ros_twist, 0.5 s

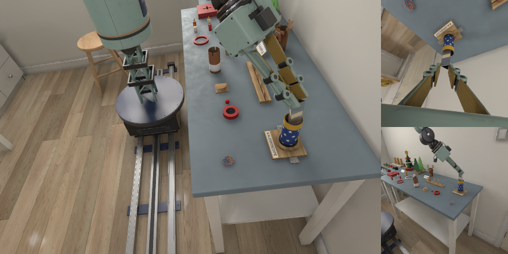R 604 -857 198, 50 -48 -73, 70 71 1, 29. Base. Camera 390 -1290 628, -7 65 -75, 99 -4 -14

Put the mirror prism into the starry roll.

twist: {linear: {x: 0.009, y: -0.004, z: -0.098}, angular: {x: 0.02, y: 0.05, z: 0.00}}
gripper: {position: 0.026}
cmd_vel: {linear: {x: 0.000, y: 0.000}, angular: {z: 0.000}}
